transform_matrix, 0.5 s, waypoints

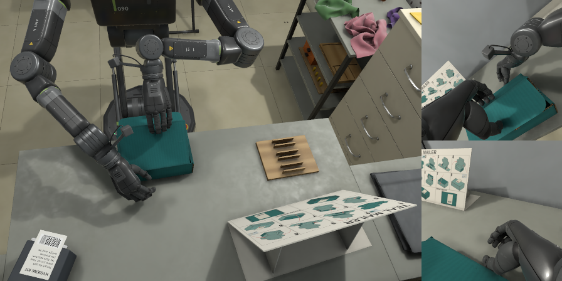R 664 -5 858, -10 57 -82, 99 17 0, 26, tips 15 27 125, 20 68 125, 4 67 125, -12 68 121, -28 70 109. L 506 24 959, 13 1 -99, -99 -3 -13, 48, tips 15 -15 124, 21 -78 125, 4 -78 125, -12 -79 122, -27 -81 109. Base. Camera 1074 31 1800, -49 16 -86, 16 98 9
right matrix: -0.134 0.986 -0.098 0.664 0.805 0.166 0.569 -0.005 0.577 -0.002 -0.817 0.858; gripper: 0.026; thumb: 0.015 0.027 0.125; index: 0.020 0.068 0.125; middle: 0.004 0.067 0.125; ring: -0.012 0.068 0.121; little: -0.028 0.070 0.109
left matrix: 0.034 -0.991 0.127 0.506 -0.999 -0.033 0.011 0.024 -0.006 -0.128 -0.992 0.959; gripper: 0.048; thumb: 0.015 -0.015 0.124; index: 0.021 -0.078 0.125; middle: 0.004 -0.078 0.125; ring: -0.012 -0.079 0.122; little: -0.027 -0.081 0.109
base: 0.000 0.000 0.000

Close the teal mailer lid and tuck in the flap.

right matrix: -0.134 0.986 -0.098 0.663 0.806 0.166 0.569 -0.006 0.577 -0.003 -0.817 0.858; middle: 0.003 0.067 0.125
left matrix: 0.035 -0.919 0.392 0.511 -0.999 -0.033 0.012 0.024 0.002 -0.392 -0.920 0.934; thumb: 0.016 -0.015 0.124; index: 0.021 -0.079 0.125; ring: -0.012 -0.078 0.122
base: 0.000 0.001 0.000
